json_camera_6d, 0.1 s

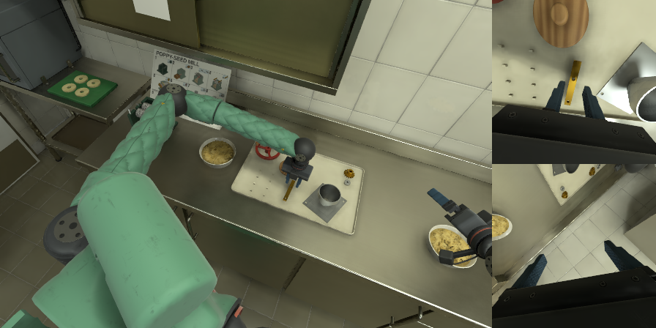R 515 112 689, 9 -36 93, -75 -63 -17, 110. L 196 77 1137, -5 62 79, 89 38 -25, 34. Base. Camera 999, 5 -62 -79
{"right": {"position": [0.515, 0.112, 0.689], "rotation": [-0.650, 0.684, 0.332, -0.755, -0.632, -0.174], "gripper": 0.110}, "left": {"position": [0.196, 0.077, 1.137], "rotation": [0.450, -0.690, 0.567, 0.892, 0.380, -0.246], "gripper": 0.034}, "base": [0.000, 0.000, 0.000]}

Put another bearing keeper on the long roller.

{"right": {"position": [0.516, 0.112, 0.689], "rotation": [-0.650, 0.684, 0.331, -0.754, -0.633, -0.174], "gripper": 0.110}, "left": {"position": [0.194, 0.076, 1.137], "rotation": [0.450, -0.690, 0.567, 0.892, 0.380, -0.246], "gripper": 0.034}, "base": [0.000, 0.000, 0.000]}
